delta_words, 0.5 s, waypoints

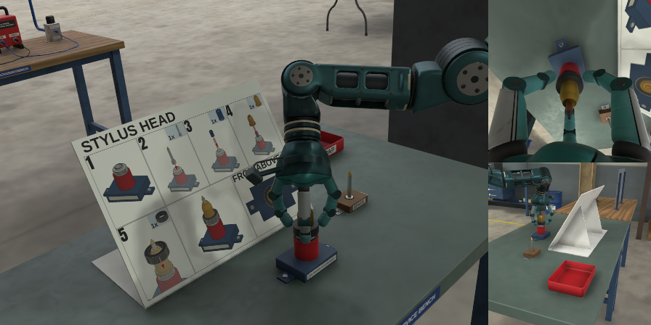R 68 502 783, 0 100 0, 10 0 100, 51, tips 0 -34 152, 29 17 152, -29 17 152. Camera 1448, -3 43 90, 100 8 0

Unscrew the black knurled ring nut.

R away 1 cw 31 open 5t500498500i503501500m497502500
